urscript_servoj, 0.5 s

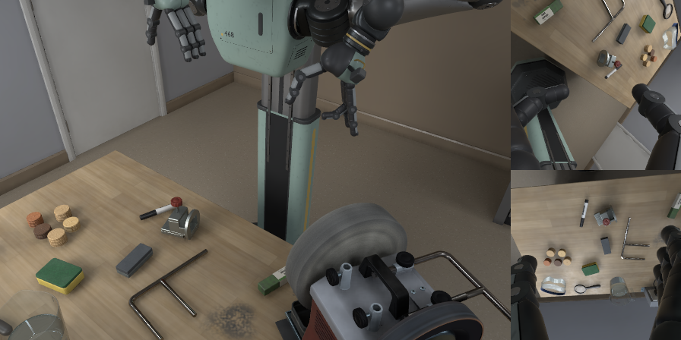R joints 147 9 -108 102 -70 54 93, 411 13 507, 0 0 -100, 0 100 0, 126, tips 0 -75 145, 23 74 147, 0 74 147, -23 74 147. L joints 61 120 -34 141 -59 34 -94, 354 364 429, 41 -34 -85, 51 -68 52, 66, tips 0 49 145, 23 -102 130, 0 -35 136, -23 -102 130. Torso joints 815. Camera 1050 759 831, -64 -50 -58, -62 79 0
servoj([2.5729, 0.1611, -1.8766, 1.7757, -1.2205, 0.9404, 1.6310]) # right
rq_move(0) # right
set_thumb([0.000, -0.075, 0.145]) # right
set_index([0.023, 0.074, 0.147]) # right
set_middle([0.000, 0.074, 0.147]) # right
set_ring([-0.023, 0.074, 0.147]) # right
servoj([1.0596, 2.0978, -0.6014, 2.4524, -1.0328, 0.5911, -1.6452]) # left
rq_move(121) # left
set_thumb([0.000, 0.049, 0.145]) # left
set_index([0.023, -0.102, 0.130]) # left
set_middle([0.000, -0.035, 0.136]) # left
set_ring([-0.023, -0.102, 0.130]) # left
set_torso([0.815])

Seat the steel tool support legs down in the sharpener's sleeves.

servoj([2.5728, 0.1591, -1.8772, 1.7739, -1.2207, 0.9408, 1.6302]) # right
servoj([1.1586, 2.0518, -1.0488, 2.4881, -0.7085, 0.2784, -1.3332]) # left
rq_move(183) # left
set_thumb([0.000, 0.030, 0.129]) # left
set_index([0.023, -0.103, 0.129]) # left
set_middle([0.000, -0.021, 0.131]) # left
set_ring([-0.023, -0.103, 0.129]) # left
